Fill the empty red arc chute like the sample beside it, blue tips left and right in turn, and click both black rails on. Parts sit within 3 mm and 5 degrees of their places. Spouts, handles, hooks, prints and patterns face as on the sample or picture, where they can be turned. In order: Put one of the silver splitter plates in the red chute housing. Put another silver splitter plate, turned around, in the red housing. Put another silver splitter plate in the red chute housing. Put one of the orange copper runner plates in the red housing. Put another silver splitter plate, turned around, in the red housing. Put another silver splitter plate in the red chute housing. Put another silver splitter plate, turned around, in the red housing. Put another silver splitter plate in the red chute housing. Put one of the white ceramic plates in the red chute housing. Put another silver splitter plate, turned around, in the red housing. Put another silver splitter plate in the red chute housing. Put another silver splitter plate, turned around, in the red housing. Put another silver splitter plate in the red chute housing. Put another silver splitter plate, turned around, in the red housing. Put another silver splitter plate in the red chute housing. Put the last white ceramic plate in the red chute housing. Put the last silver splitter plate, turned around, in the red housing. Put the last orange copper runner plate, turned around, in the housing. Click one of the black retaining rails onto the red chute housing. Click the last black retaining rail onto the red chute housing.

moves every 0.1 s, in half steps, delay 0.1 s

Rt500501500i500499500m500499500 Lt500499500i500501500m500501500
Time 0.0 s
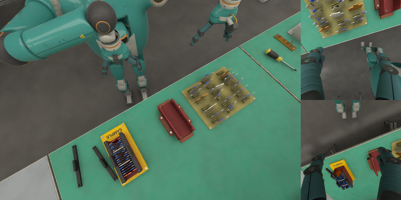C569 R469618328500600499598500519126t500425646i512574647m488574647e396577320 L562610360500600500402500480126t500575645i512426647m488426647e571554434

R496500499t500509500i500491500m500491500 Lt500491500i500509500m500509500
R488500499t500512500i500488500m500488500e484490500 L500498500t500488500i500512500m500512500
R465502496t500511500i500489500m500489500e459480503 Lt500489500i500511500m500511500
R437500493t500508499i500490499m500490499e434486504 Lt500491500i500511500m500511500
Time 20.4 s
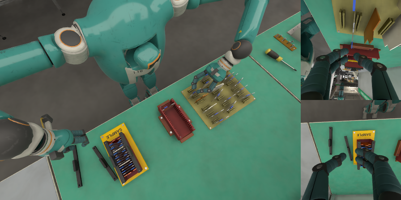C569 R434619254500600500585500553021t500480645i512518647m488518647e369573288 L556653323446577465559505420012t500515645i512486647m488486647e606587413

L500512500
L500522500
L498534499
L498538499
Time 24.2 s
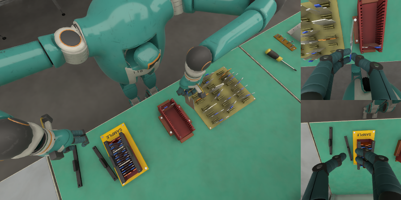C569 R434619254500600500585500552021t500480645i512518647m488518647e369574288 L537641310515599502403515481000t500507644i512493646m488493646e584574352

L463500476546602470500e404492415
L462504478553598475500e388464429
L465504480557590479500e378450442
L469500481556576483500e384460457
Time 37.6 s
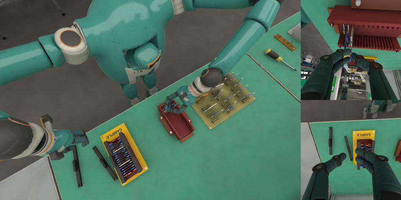C569 R434619254500600500585500553021t500480645i512518647m488518647e369573288 L521656297442577473549506413000t500507645i512494646m488493646e591571364

L500512500
L500508500
hold
hold
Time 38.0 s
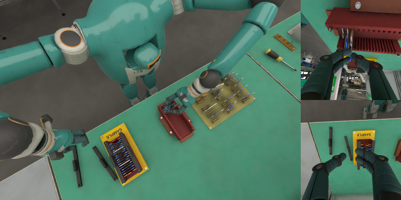C569 R434619254500600500585500552021t500480645i512518647m488518647e369573288 L521658297442577473549506413000t500507645i512493646m488493646e591572363

hold
Lt500488495i500510496m500510496
L500498500t500499500i500501500m500501500
L500496500t500502500i500499500m500499500
L500496500t500502500i500497500m500497500
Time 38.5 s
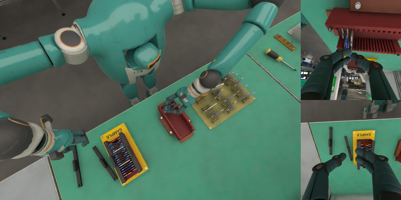C569 R434619254500600500585500553021t500480645i512518647m488518647e369573288 L521657297443577473549506413000t500509646i512492647m488492647e591571363

L500494500t500503499i500496499m500496499
L500492500t500504500i500495500m500495500
L500482500t500505500i500495500
L502472501
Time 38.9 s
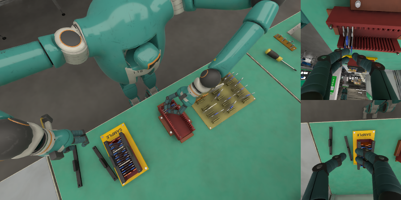C569 R434619254500600500585500553021t500480645i512518647m488518647e369573288 L521655297443577473549506413008t500513645i512488646m488488646e591570364

L509462507501500498500
L522460517504500495500m500499500
L550472534507498491500
L580490553510498485500
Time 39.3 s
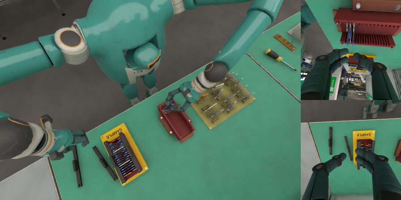C569 R434619254500600500585500553021t500480645i512518647m488518647e369573288 L526648301446580475550507414012t500515645i512486646m488486646e593564371

L598500567512498481500
L607500571514496478500
L610500574514496478500e511480580
L612500575514496478500e507482579
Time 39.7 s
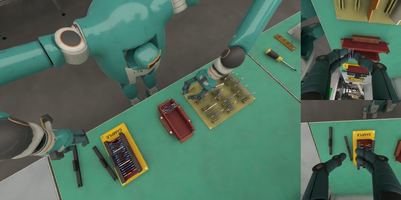C569 R434619254500600500585500553021t500480645i512518647m488518647e368573288 L549648317459589482554508416012t500515645i512486646m488486646e597560389

L612500575516496477500e506492576
L608500572516496477500e511510577
L611500572514496476500e509518576
L613500573514496476500e508526575
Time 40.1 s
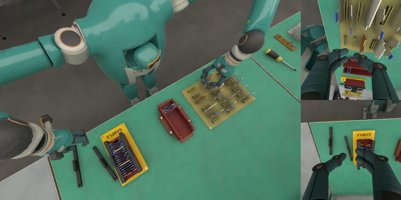C569 R434619254500600500585500553021t500480645i512518647m488518647e368573288 L574648334475596491558508419012t500515645i512486646m488486646e599561407

L613500573514496476500
L611504572514496476500
L603516566512496479500
L588530556512496481500
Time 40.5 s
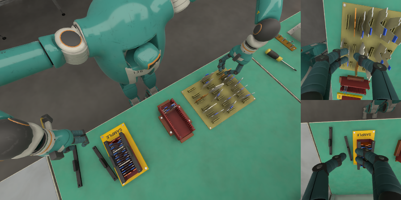C569 R434619255500600500585500552021t500480645i512518647m488518647e368573289 L597649350490600500561506421012t500515645i512486646m488486646e599566421

L559534539508498486500
L529526518
L509514505
L503504500501500498500
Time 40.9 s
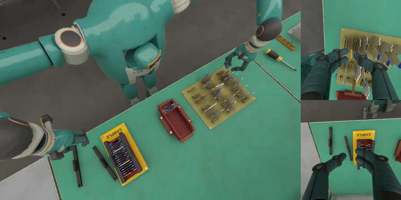C569 R434619254500600500585500552021t500480645i512518647m488518647e369574288 L606655356496600504562505422012t500515645i512486646m488486646e599568423

hold
hold
hold
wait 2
L497510500
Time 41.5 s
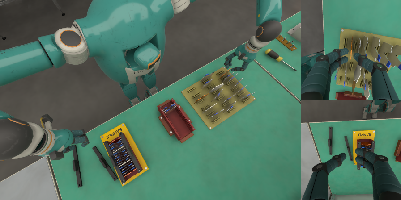C569 R434619254500600500585500553021t500480645i512518647m488518647e369574288 L606655356497600504562505422012t500515645i512486646m488486646e599568422

L499522502
L500534500
L500538500
L500532500
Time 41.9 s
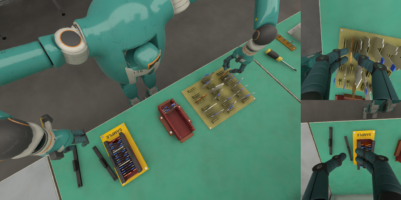C569 R434619254500600500585500553021t500480645i512518647m488518647e369574288 L606661356497600504562505422012t500515645i512486646m488486646e600569420

L500520500
hold
L500502500
hold
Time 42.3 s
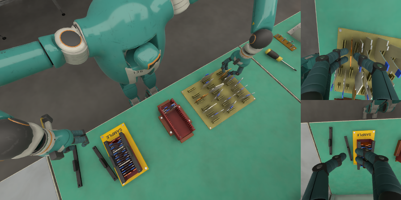C569 R434619254500600500585500553021t500480645i512518647m488518647e369573288 L606664356497600504562505422012t500515645i512486646m488486646e601570419

hold
Lt500496500i500503500m500504500
Lt500495500i500504500m500505500
Lt500495500i500504500
Lt500495500i500504500m500505500
Lt500495500i500504500m500505500
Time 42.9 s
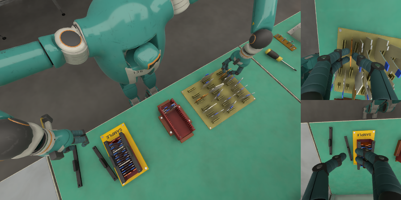C569 R434619254500600500585500552021t500480645i512518647m488518647e369573288 L606664356497600504562505422002t500510645i512490646m488491647e601570419

Lt500495500i500504500m500505500
Lt500501500i500502500m500500499
Lt500491495i500507497m500507496
Lt500482490i500513494m500514493
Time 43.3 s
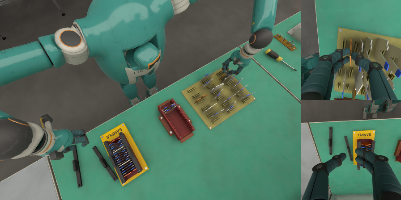C569 R434619254500600500585500552021t500480645i512518647m488518647e369574288 L606664356497600504562505422000t500509646i512492647m488492646e601570419

Lt500475484i500518490m500519490
Lt500476486
hold
L500498500
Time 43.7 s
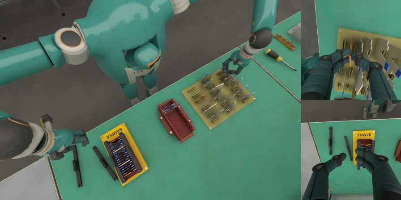C569 R434619254500600500585500553021t500480645i512518647m488518647e369574288 L606664356497600504562505422000t500506645i512493646m488493646e601570419

L500488500
L500472500
L496442499
L486414492
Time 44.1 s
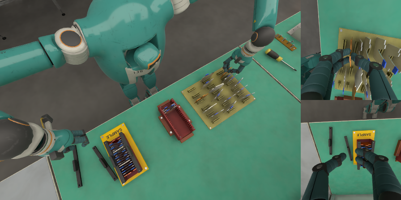C569 R434619254500600500585500553021t500480645i512518647m488518647e369574288 L605657356497600504562505422000t500506645i512493646m488493646e600569422

L459414478503502500500
L430430460
L406460444503504500500
L390486436503504500500e498464412
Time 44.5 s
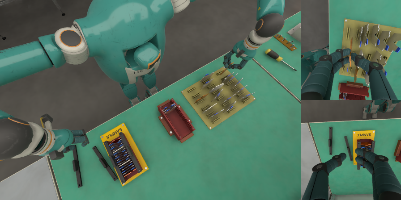C569 R434619255500600500585500552021t500480645i512518647m488518647e369573288 L592642347497600505561506421000t500506645i512493646m488493646e599564416

L382498433502504501500e490462393
L381500432502504501500
L384500431502506501500
L384500431502506501500
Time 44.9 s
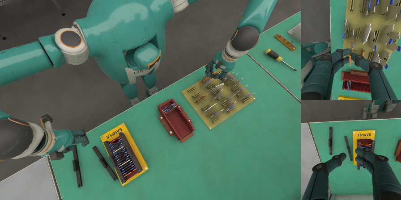C569 R434619254500600500585500552021t500480645i512518647m488518647e369574288 L566642332498600507558507419000t500506645i512493646m488493646e596557391

L385500433502504501500e451478380
L384500431502504501500e440482382
L384500431500504500500e431490387
L387502434502504501500e426498396
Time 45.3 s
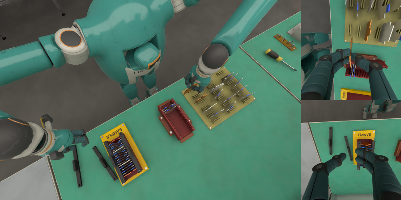C569 R434619254500600500585500553021t500480645i512518647m488518647e369573288 L540642317498600509555508417000t500506645i512493646m488493646e583553365

L396500438502504501500
L410500447502504501500
L439500465
L471500482
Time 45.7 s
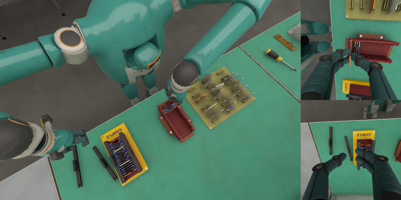C569 R434619254500600500585500553021t500480645i512518647m488518647e369573288 L521642305499599510553510416000t500506645i512493646m488493646e569554349

hold
hold
hold
L500500500
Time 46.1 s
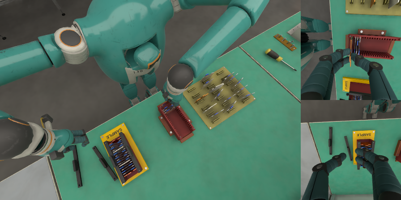C569 R434619254500600500585500553021t500480645i512518647m488518647e369573288 L520642304498600510553509416000t500506645i512493646m488493646e568554348

hold
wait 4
L497504498498504499500
L494510498497506500500
L496520499
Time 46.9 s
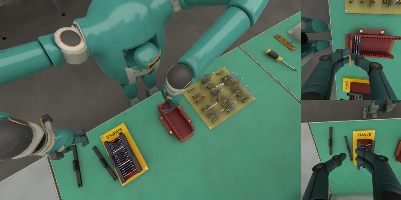C569 R434619254500600500585500552021t500480645i512518647m488518647e369573288 L519643304498600509551508414000t500506645i512493646m488493646e568555347

L500528500
L500528500
L500524500
L499518502t500478487i500518490m500518491
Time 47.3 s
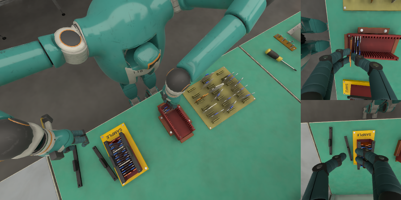C569 R434619254500600500585500553021t500480645i512518647m488518647e369573288 L519649304498600509550508414000t500506645i512493646m488493646e568558346

L499512502
L500508500499500502500
L501510498
L503512500498500503500
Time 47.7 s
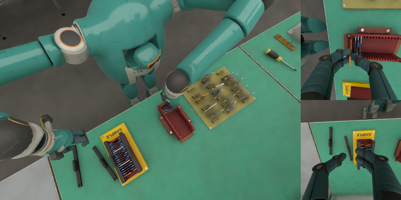C569 R434619254500600500585500553021t500480645i512518647m488518647e369573288 L519652304498600508550508414000t500506645i512493646m488493646e568559345

L503516502496500505500
L503520502
L502522501500500503500
L500522500
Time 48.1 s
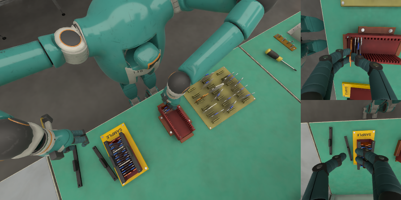C569 R434619254500600500585500553021t500480645i512518647m488518647e369573288 L519656304495600507550508414000t500506645i512493646m488493646e570561345

L500520500
L499514502
L500506500
L500502500
